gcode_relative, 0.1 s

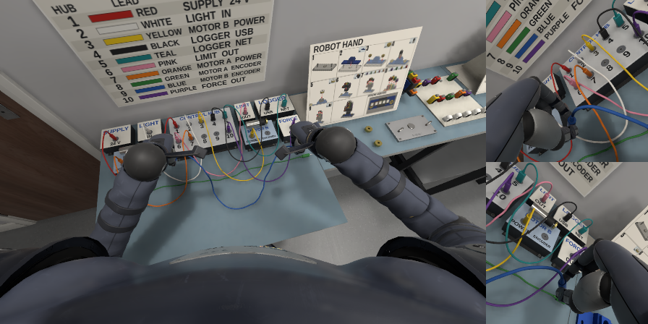R 432 -164 136, 5 -7 -100, 98 19 3, 1, tips 14 36 124, 16 58 126, 7 45 64, -10 43 56, -22 42 51. L 390 210 139, 1 9 -100, -98 -22 -3, 1, tips 14 -36 125, 16 -59 126, 7 -45 64, -10 -43 57, -22 -42 52. Base. Head 0 63. Camera 113 0 666, 45 0 -89, 0 -100 0

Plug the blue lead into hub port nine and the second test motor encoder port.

T1 G91 G1 X13.4 Y7.1 Z2.3 A3.8 B0.7 C0.0 S0.0
T1 M100 (thumb) 0.0 2.1 -0.5
T1 M100 (index) 0.0 -1.9 -0.5
T1 M100 (middle) 0.0 0.0 -0.9
T2 G91 G1 X9.8 Y-12.7 Z1.6 A-3.6 B-0.8 C0.0 S0.0
